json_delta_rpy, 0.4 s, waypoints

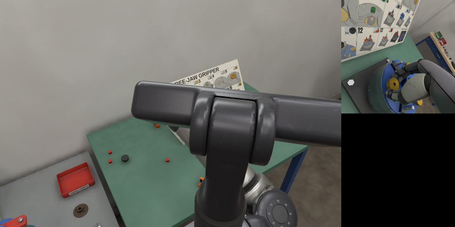R 500 -355 963, 0 0 -100, 21 -98 0, 23, tips 13 23 105, 21 56 106, 5 59 106, -8 34 55. Base. Camera -73 125 1721, 68 -35 -64, -50 -87 -5

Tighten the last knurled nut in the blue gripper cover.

{"arm": {"position": {"x": 0.8, "y": 0.3, "z": 0.0}, "rotation": {"roll": 0.1, "pitch": 0.1, "yaw": -32.5}, "grip": 0.05, "thumb": {"thumb_x": 0.8, "thumb_y": 11.9, "thumb_z": -3.1}, "index": {"index_x": -2.0, "index_y": -8.2, "index_z": -2.9}, "middle": {"middle_x": 0.0, "middle_y": -7.2, "middle_z": -3.0}, "ring": {"ring_x": 0.0, "ring_y": 0.0, "ring_z": -2.0}}, "base": {"forward": 0.0, "left": 0.1, "turn_left": 0.0}}
